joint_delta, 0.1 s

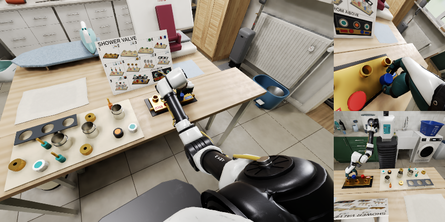R joints 29 12 84 -20 -90 53, 540 -400 61, 0 0 -100, 49 -87 0, 39, tips 15 19 124, 24 73 125, 6 74 125, -10 41 64, -22 39 58. Torso joints 335. Base. Camera 81 -41 630, 54 -32 -78, -48 -88 2

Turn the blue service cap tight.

R444577588707578264499t500499500i500500500m500501500r500500502l500500501 B500500500
